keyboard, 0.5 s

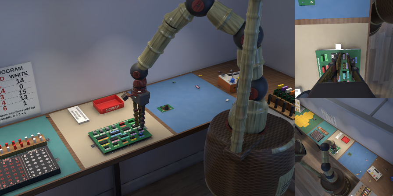R -46 927 1408, 0 100 0, 53 0 -85, 20. Base. Camera 990, -1 49 87, 100 1 0

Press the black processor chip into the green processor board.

> d108 r26 w51 q11 z7
